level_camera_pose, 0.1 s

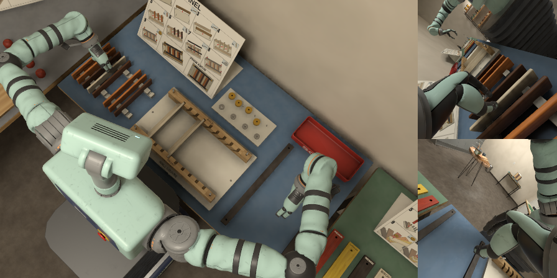R 309 1257 202, 0 100 0, -67 0 -75, 35, tips 13 15 104, 18 63 105, 3 63 106. L -326 1414 753, 6 100 -5, -74 8 67, 6, tips 13 -26 104, 13 -52 106, 6 -37 63. Base. Camera 2305, 5 95 32, 100 -5 0
R577814301500600500433500425035t500500500i500500500m500500500 L418853438506600495426508567006t500500500i500500500m500500500 B500500500

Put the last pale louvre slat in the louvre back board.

L418856438507600495426508566005
